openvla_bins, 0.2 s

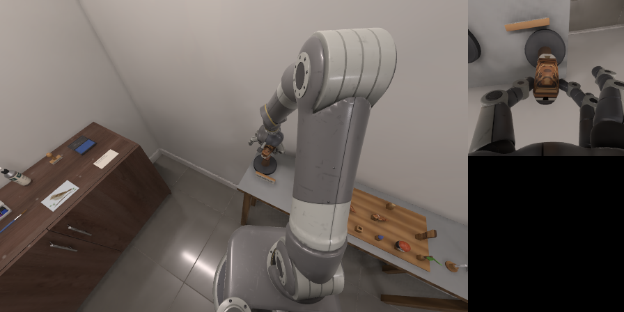R 176 -42 898, 13 39 91, -79 -52 34, 40, tips 0 -33 175, 30 94 176, 0 31 178, -30 95 176. Base. Camera 1719, 0 -58 -82

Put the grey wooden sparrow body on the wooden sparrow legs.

128 130 131 129 128 128 43 128 128 128 128 128 128 128 128 128 128 128 128 128 128 128
